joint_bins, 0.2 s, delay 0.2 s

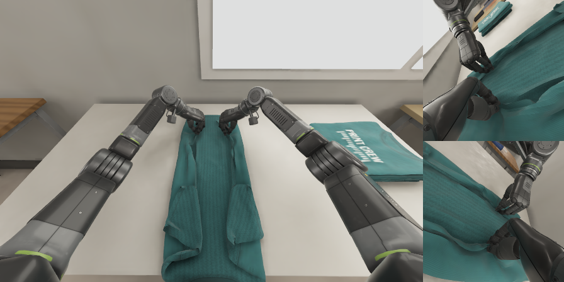R joints 73 19 -57 58 86 -71 -53, 621 -74 820, 6 0 -100, 18 98 1, 0, tips 16 41 125, 22 52 126, 4 51 126, -11 43 120, -28 49 109. L joints 68 12 -40 55 71 -80 -56, 625 65 821, 4 0 -100, -18 98 -1, 0, tips 14 -41 124, 22 -48 125, 6 -49 126, -12 -47 122, -27 -49 109. Torso joints 225. Base. Head 0 42. Camera 131 0 1309, 66 0 -75, 0 -100 0

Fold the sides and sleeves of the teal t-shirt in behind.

129 128 128 128 128 127 128 0 128 128 128 128 128 128 128 128 128 128 128 128 128 128 128 130 128 128 127 128 127 128 0 128 128 128 128 128 128 128 128 128 128 128 128 128 128 128 128 128 128 128 128 128
